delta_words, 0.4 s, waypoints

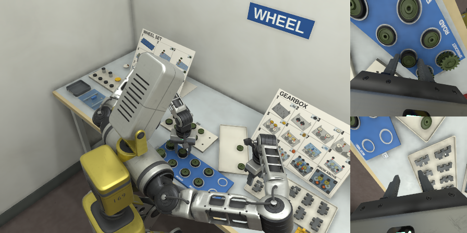R 315 924 635, 0 100 0, 78 0 63, 48. L 39 1004 841, 0 100 0, -99 0 14, 49. Base. Camera 1045, 0 68 73, 100 0 0

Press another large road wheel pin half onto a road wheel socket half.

L right 8 up 34 away 14 tipaway 0
